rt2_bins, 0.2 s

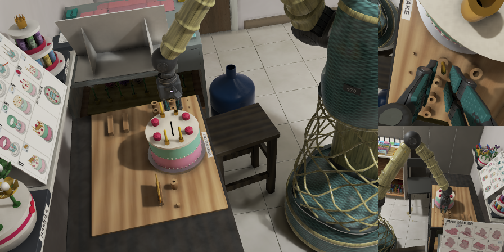R 557 -505 71, 0 0 -100, 76 -65 -1, 23. Camera 1337 366 1104, -50 -52 -69, -64 76 -11

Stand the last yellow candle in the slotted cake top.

0 128 129 125 128 128 128 202
